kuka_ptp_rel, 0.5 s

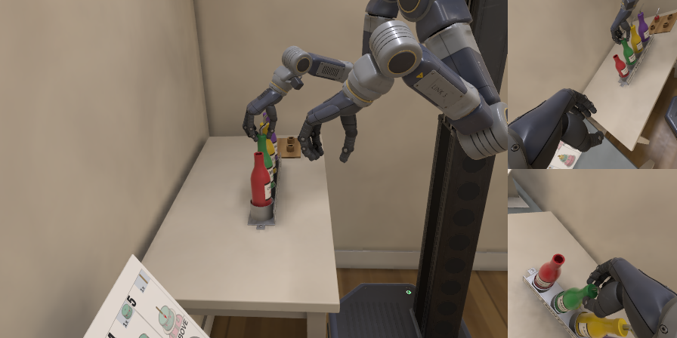R joints -11 13 -24 98 -7 -75 20, 459 2 219, 1 0 -100, 96 27 1, 24, tips 16 28 124, 22 67 126, 3 68 126, -13 59 121, -28 61 109. L joints -63 -37 115 116 74 -102 -46, 288 394 334, 0 0 -100, -87 49 0, 37, tips 15 -20 124, 21 -73 126, 4 -73 126, -12 -73 122, -27 -75 109. Torso joints 781. Base. Camera 348 1149 675, 11 -89 -44, -99 -9 -7

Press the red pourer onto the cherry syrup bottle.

R: PTP_REL {A1 -0.69, A2 2.63, A3 0.23, A4 6.71, A5 0.89, A6 -9.15, A7 -0.52}
R: GRIP(45.3)
R: SET_thumb({thumb_x -1.0, thumb_y -10.9, thumb_z 0.3})
R: SET_index({index_x -0.8, index_y 9.8, index_z -0.1})
R: SET_middle({middle_x 0.9, middle_y 8.9, middle_z 0.1})
R: SET_ring({ring_x 0.0, ring_y 15.8, ring_z 0.0})
R: SET_little({little_x -0.6, little_y 16.6, little_z 0.1})
L: PTP_REL {A1 0.17, A2 0.06, A3 0.00, A4 0.08, A5 0.04, A6 -0.08, A7 -0.08}
L: GRIP(37.4)
